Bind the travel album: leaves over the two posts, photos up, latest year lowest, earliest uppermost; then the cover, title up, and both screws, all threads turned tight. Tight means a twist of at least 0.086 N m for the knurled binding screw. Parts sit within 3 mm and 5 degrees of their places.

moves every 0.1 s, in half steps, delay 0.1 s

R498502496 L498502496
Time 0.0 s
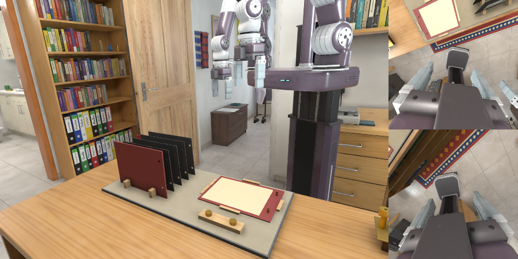C516 R530541509500600500455500589094e556423529 L545521441499600500455500589094e592418455

B500499503
B501495510
B502489520
B503483531
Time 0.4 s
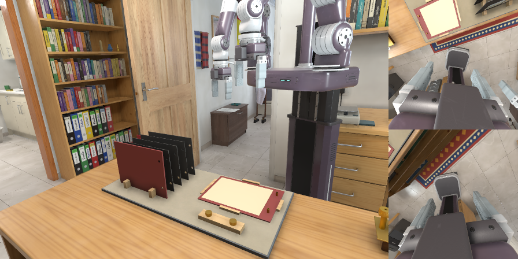C516 R530541508500600500453500588094e556423529 L546521441499600500453500588094e593418455

R497502500 B504478541
B506473550
B507469558
B508465565
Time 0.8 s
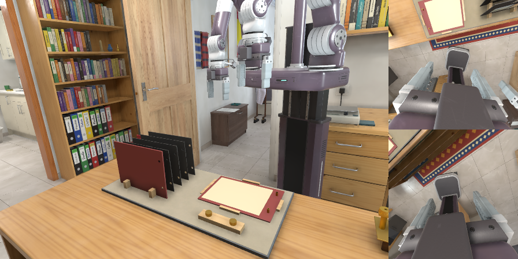C516 R525541505500600500442500581094e549423529 L549522440499600499442500582094e594417460

B509462571
B509459576
B509457581
B509456583
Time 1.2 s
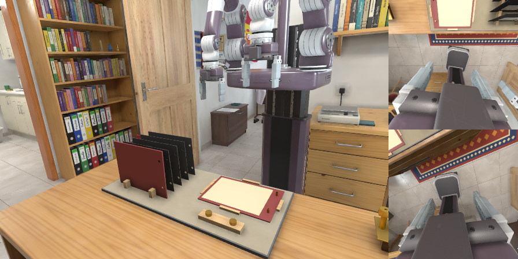C516 R518541498500600500426500568094e537423528 L555522439499600499427500568094e595417469

B510456584
B510456583
B510457581
B509458578
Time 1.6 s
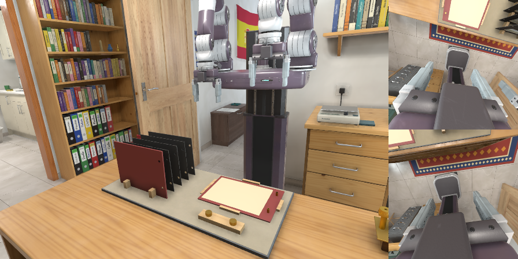C516 R512541489500600500412500548094e524423522 L562522441499600499412500548094e594417479

B508461574
B507464568
B507467562
B508471555
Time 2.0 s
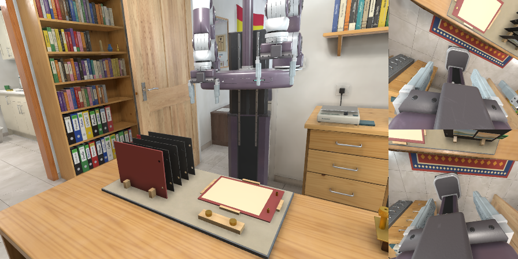C516 R510541481500600500404500529094e513423515 L569521444499600499404500529094e591417488

B507476546
B504481535
L492504493 B502486524
B500492514
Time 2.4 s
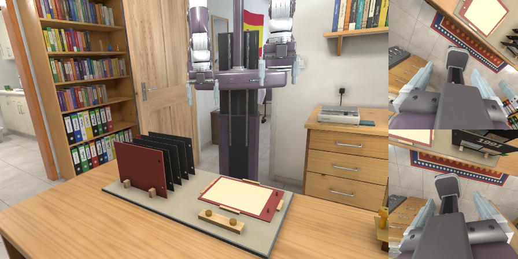C516 R508541473500600500401500516094e506423507 L571522444500600499401500517094e587418491

hold
hold
hold
hold
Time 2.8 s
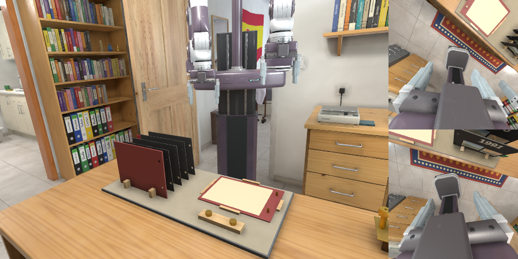C516 R509541474500600500401500515094e506423506 L573521446499600499401500515094e587417493

hold
hold
hold
hold
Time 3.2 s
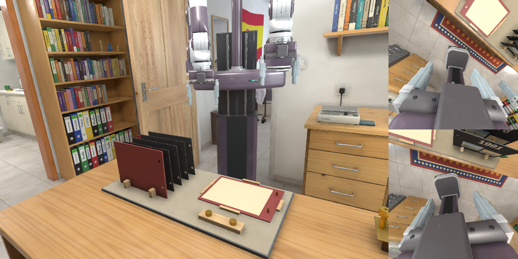C516 R508541474500600500401500515094e505423506 L572521446500600499401500515094e587418493

hold
hold
hold
R496510498e506504510 L496510498e508502510
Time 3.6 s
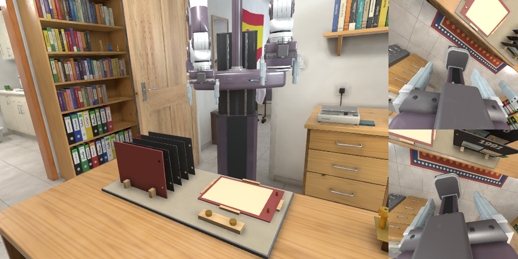C516 R509541474500600500401500515094e505423506 L572521446500600499401500515094e587418493

R496524498e506518510 L498524498e508518510
R498542498e508534508 L498540498e508534508
R498552498e508542504 L496550496e508540506
R498556498e508544502 L496554498e506542504
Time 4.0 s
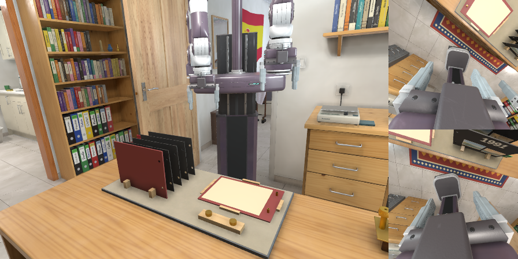C516 R509547474500600500401500515094e505428506 L572527446500600499401500515094e587422493

R496550498e506542506 L496550498e508540506
R496538498e506534514 L498538498e510536514
R496520498e506520518 L498520498e510522516
hold
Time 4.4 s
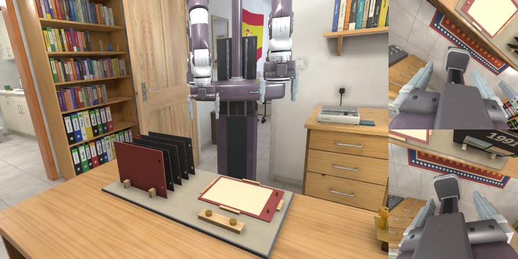C516 R508556474500600500401500515094e506437505 L572536446500600499401500515094e586431492

hold
hold
hold
E499501
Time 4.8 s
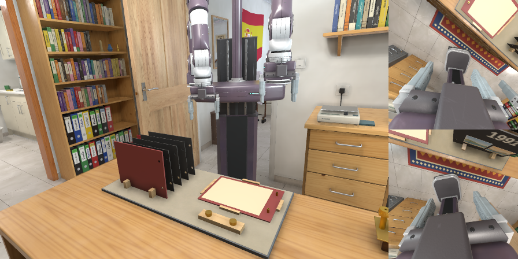C516 R508556474500600500401500515094e505438506 L572536446500600499401500515094e587433493

E487510
E463527
E442543
E437547
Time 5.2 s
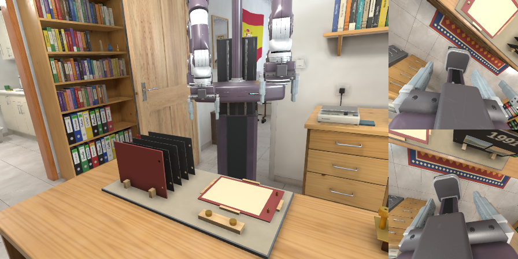C516 R508556474500600500401500515094e505438506 L572536446500600499401500515094e587433493

E454535
hold
hold
hold
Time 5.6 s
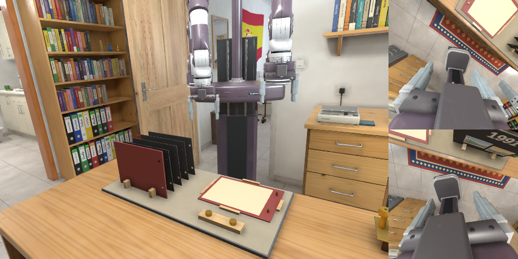C516 R508556474500600500401500515094e505438506 L572536446500600499401500515094e587433493

hold
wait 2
R489500462487504500460 L486514473490494503460
R478498417470510498460 L470528442479486506460
R458492364449520498460 L446548401463474515460
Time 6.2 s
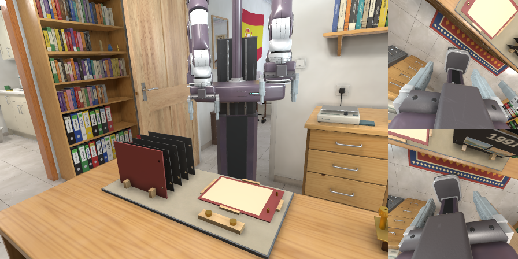C516 R508556471500600496401501516086e505438506 L571537444499600496401499514090e586433492

R436482331435526498473 L425556374451466525472
R433474351442522500500 L428546390456470528500
R437470393454516501500 L439530422466478525500
R441468419461514501500 L445520441472484525500
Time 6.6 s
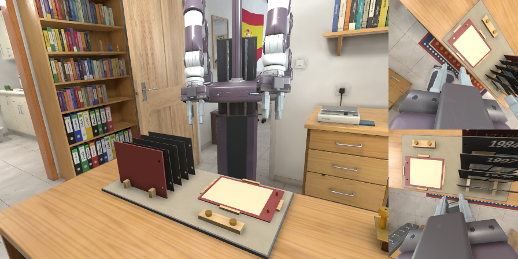C516 R499553442497592460405509529028e502442502 L559547423489594468401487495030e581441482

R443470425461514501500 L446518445472484525500
R435460413457516502500 L443520433467480530500
R414438392443518504500 L416520420455474547500
R394420379434516509500 L395514418448472563500
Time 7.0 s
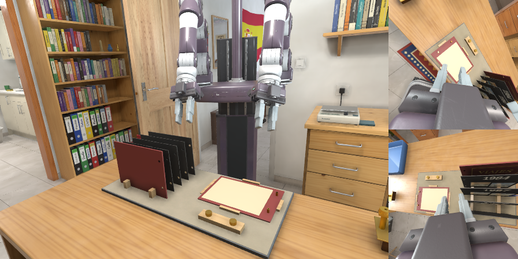C516 R488545425490577437408517535028e498444500 L550551410478582448406467488030e577448477

R386410381432500518500 L386500444447484576500
R394410394436476529500 L384486480450498584500
R417432422449446538500 L384472532458518590500
R440468459464426542500 L392464578465534594500
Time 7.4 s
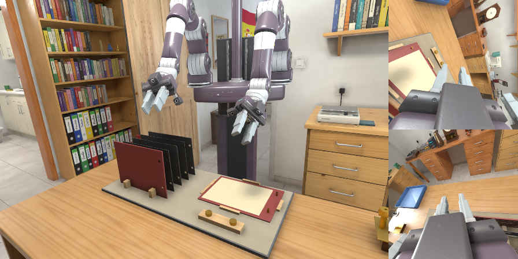C516 R467527401485540410405520525028e488451494 L527551399454541422436423497030e567466470

R456512513481414541500 L410456625472548598500
R460552562496410537500 L435454646482554595500
R457586615513412530500 L464464627490548574500
R451608652528418523500 L486476587496534549500
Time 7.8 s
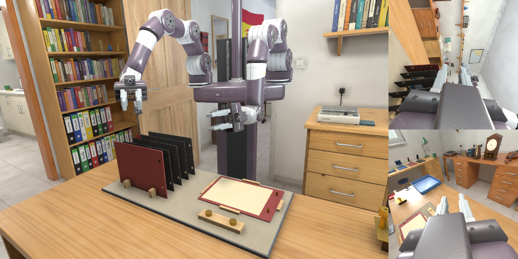C516 R457527402530527409406493467028e467463492 L509542421424485437500403523030e561485469

R444612673539430518500 L497488545497518526500
R443604669541442513500
R453578637536458508500 L498502501499504502500
R466554596526474505500 L497504497
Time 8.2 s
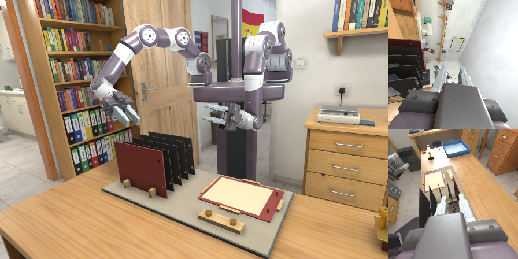C516 R447547435564550442435495424028e449474499 L508538433420467450525406523030e559491470

R483528547516486504500
R492512515
Re518502511
hold
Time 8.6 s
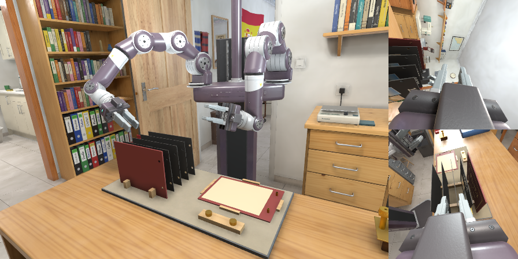C516 R443554448569558457445503416028e445477501 L508539433420466451526406523030e559492470

hold
hold
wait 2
R494506495 L494506495
hold
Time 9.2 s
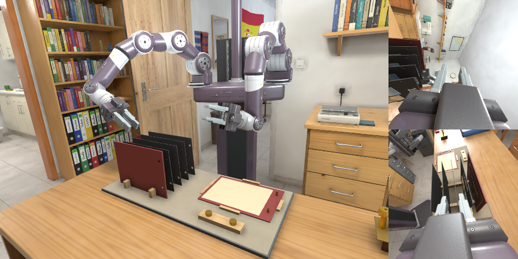C516 R443554448569558457445503416028e445478501 L508539433420466451526406523030e559492470

L495504497
hold
hold
R495518497
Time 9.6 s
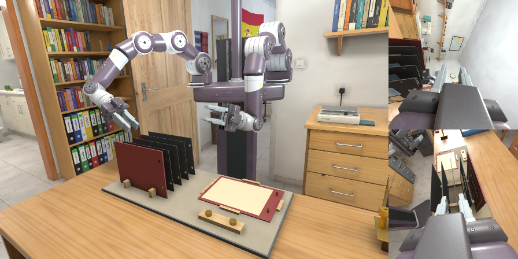C516 R443555448569558457445503416028e445478501 L507539433420466451525406523030e559492470

R494532495499500498500
R498548494499500496500
R503554491
R511548488498502499500
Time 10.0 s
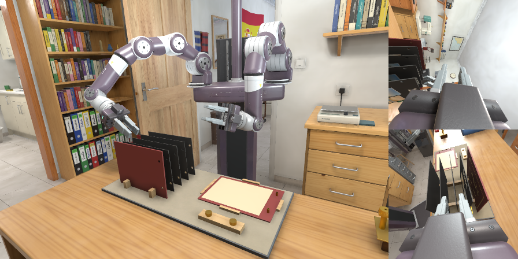C516 R443561448570556457446504416028e443483500 L507539433420466451525406523030e559492470

R514534485
R511518488
R504510493
hold
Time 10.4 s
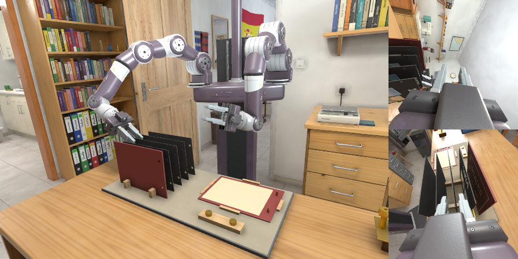C516 R446567446570556456445503417028e444487499 L508539433420466450526406523030e559492470

R497504497500500500472
hold
hold
hold
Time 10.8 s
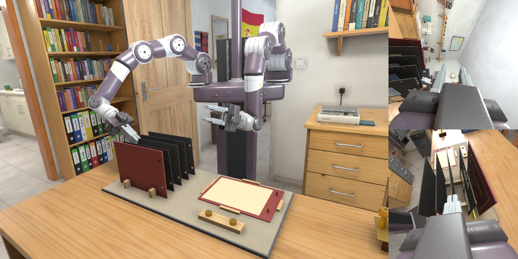C516 R446567446570556456445503417001e444487498 L507539433420466451525406523030e559492470

R497500497
R497486497
R499466496500500500500
R509438489
R523416481
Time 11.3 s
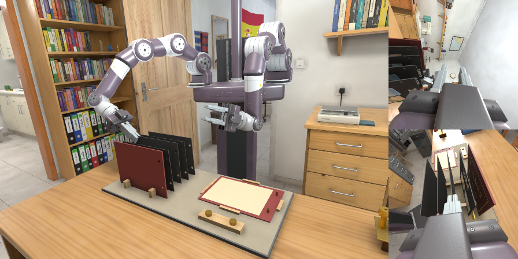C516 R446563446570556456445503417001e445484499 L507539433420466451525406523030e559492470

R544398466
R562386455
R570384448
R568390449501500498500
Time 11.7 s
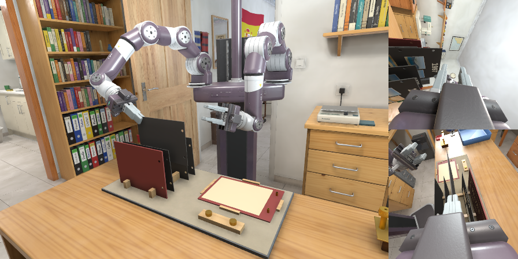C516 R455543439569557456445503417001e454467498 L507539433420466451526406523030e559492470

R559408451507502490500
R549430454517506478500
R531464457526510467500
R515490460534514459500
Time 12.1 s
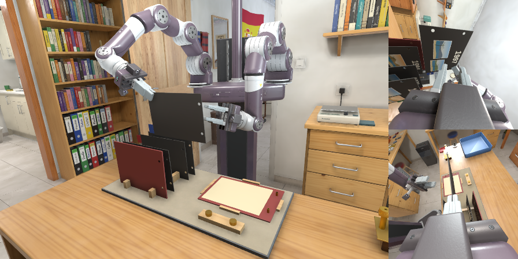C516 R468523430572555458443511418001e464456496 L508539433420466451526406523030e559492470

R510506462540516453500
R510506462542516452500
R510506462540516453500
R508506462538516453500
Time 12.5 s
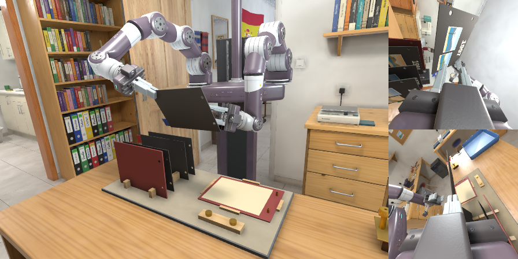C516 R472522422583542463445550433001e461465489 L507539433420466450525406523030e559492470

R508506462540518453500
R507506460542518452500
R505504461538516458500
R503504468531512464500
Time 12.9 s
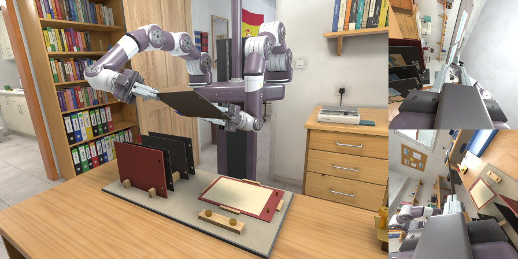C516 R474522415590524463461582459001e458476483 L507539433420466450525406523030e559492470

R500504477522510475500
R498504486511506486500
hold
hold
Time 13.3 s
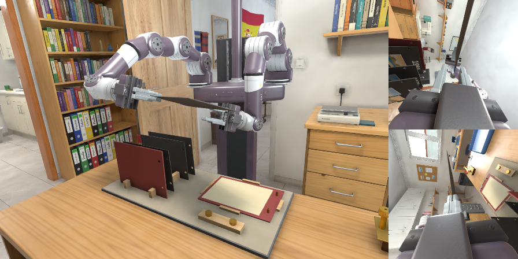C516 R476522411591513460475594476001e458482480 L507539433420466450525406523030e559492470

hold
L485490490498498501500
L472476481496496499500
L457470473
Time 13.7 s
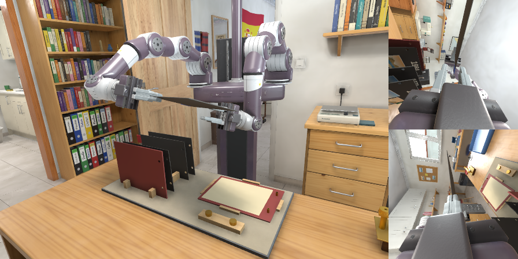C516 R476523411590513459476594476001e458482480 L506537432421465450526406524030e559492470

L454474470
L457482473
L469490478500500500470
L481496487
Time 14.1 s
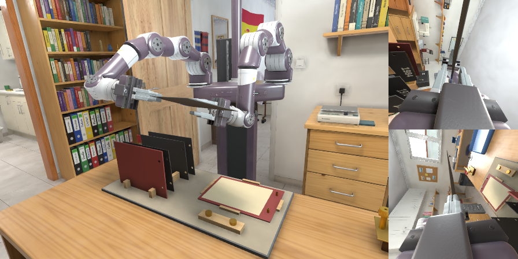C516 R476523411590513459476594476001e458482480 L497532427421465450525407526030e556488471

hold
hold
R497502497501500498525
hold
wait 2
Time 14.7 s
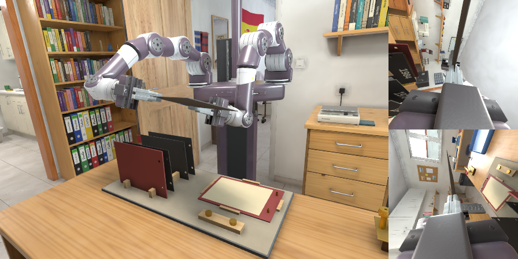C516 R475522411591513459476594476001e458482480 L496531426421465450525407526001e555488471

hold
R497504497500500500500
R493504498
R476500505
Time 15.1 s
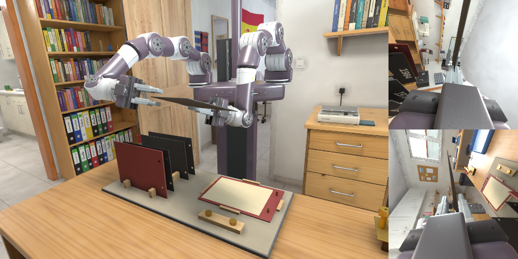C516 R476522411591513460476594476026e458482480 L496531426421465450525407526001e555488471

R457498517498500501500 L497504497
R443506540491496511500 L501514498503496497500
R441516563481492522500 L508532500507492496500
R453526583467486537500 L523568501515484495500
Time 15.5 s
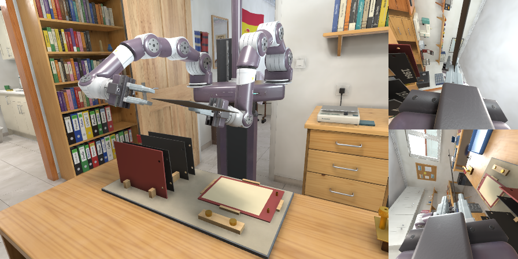C516 R467523417590516460471591471026e454483483 L497533426421467448524406524001e555488472

R469538594457482546500 L538602503523476493500
R477542599455480551500 L549618502526470490500
R478542596456480550500 L549622502528468490500
R476542595459480552500 L549626504530468489500
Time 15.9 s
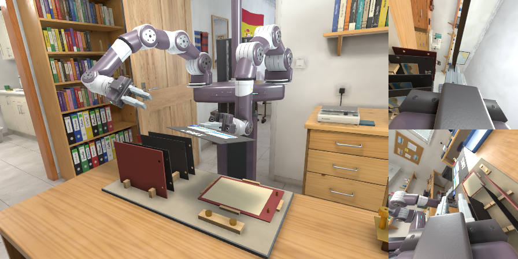C516 R461529437587532462451566443026e451473493 L505553427431480431516402512001e552496474

R475542593459482552500 L547626505528470490500
R476542595457480552500 L538610503521476492500
R477546592456480550500 L524592503515484494500
R479560571466484539500 L511576501
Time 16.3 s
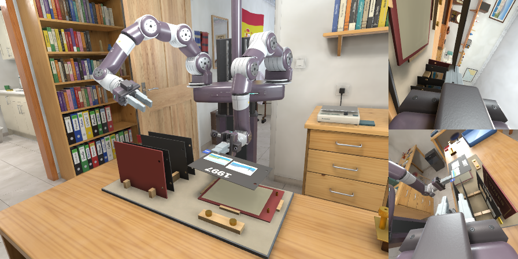C516 R456537456576550459442524422026e452463505 L514576427444496417509400498001e549509478

R486574546479488527500 L502564499
R491572519492494515500 L497546497
R495558506 L498530499
R496534499 L498516499
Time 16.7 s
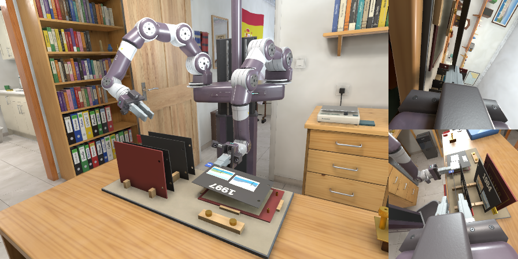C516 R455551465570556456445503417026e450464510 L515587428446499416508400496001e549520479

R498514499500500500500
hold
hold
hold
R496516499500500500503 L507504494
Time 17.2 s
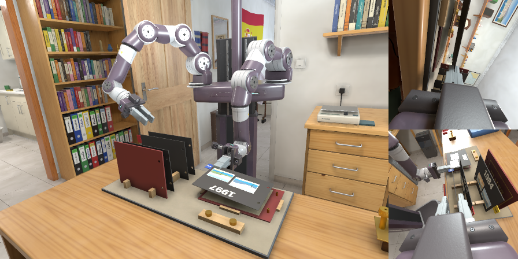C516 R455553465570556456445503416026e449467510 L515589428446499416508400496001e549522479

R494532500 L516506491
R495552497 L521508487500498500500
R500562494 L521508487
R510554491 L516506489
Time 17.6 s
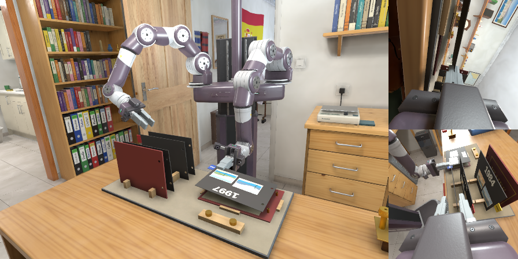C516 R454559465570556456445503416029e447471509 L518589426446499416508400496001e551522478

R513536488 L510506493
R512518490 L503508497
R506510492501500502471 L499510498
L497510497
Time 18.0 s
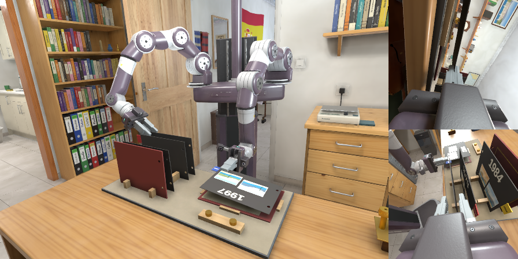C516 R457567464570556456445503416029e446477506 L521590425446499416508400496001e553523476

L497510497
L496506495
L494506495
hold
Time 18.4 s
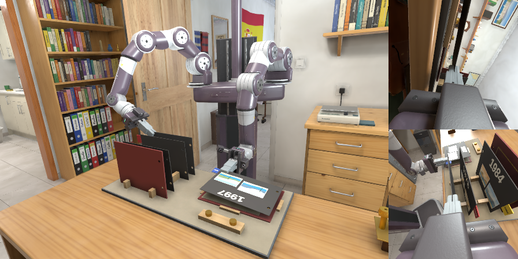C516 R457567463570556456445503416001e446477506 L521591425446499416508400496001e554524476

L496504501
L499502502
L499504504
L500510500
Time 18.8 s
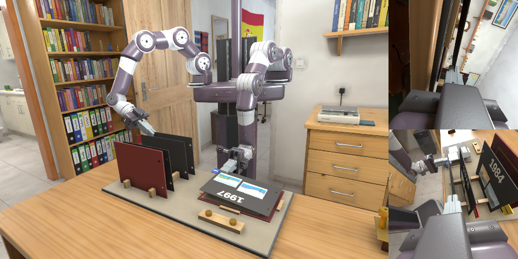C516 R458567463570556456445503416001e446477506 L520592425446499416508400496001e553525476

L499516496
L497512497
hold
L498504499
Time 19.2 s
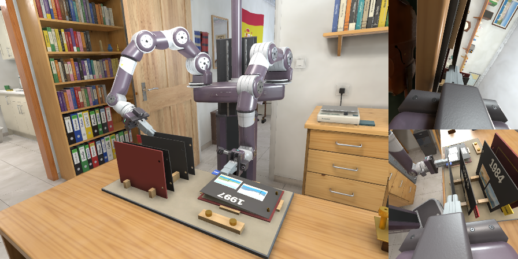C516 R458567463570556456445503416001e446477506 L520593425446499416508400496001e554526477

hold
L498504499500500500512
hold
hold
hold
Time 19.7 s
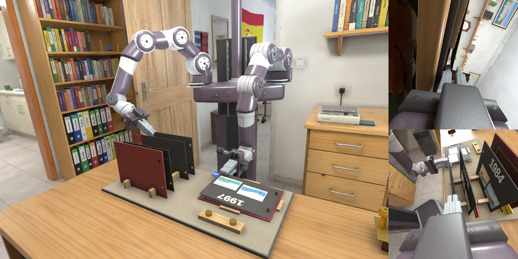C516 R457567463570556456445503416001e446477506 L520594425446499416509400496013e554527477

R497500497 L498502499
R497484497 L494502502
R499464496 L485500506
R510438491 L472500517
R523418481 L462500526
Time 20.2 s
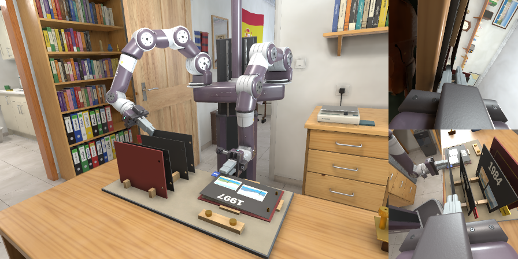C516 R458563463570557456445503416001e447473507 L519593426446499416509400496013e553526478

R544398466 L457502529
R564386454 L457500529
R570384448499500498500 L459486524
R568390449501500496500 L464464521500502500500
